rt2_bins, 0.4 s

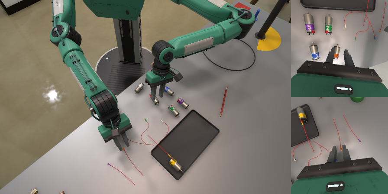R 813 185 47, 38 31 -87, 66 -75 2, 20. L 577 288 59, 37 -2 -93, 59 -76 26, 31. Camera 1028 307 814, -50 -8 -86, -15 99 0

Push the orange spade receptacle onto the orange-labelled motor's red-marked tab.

0 128 128 128 128 128 128 208 130 128 128 128 128 128 183
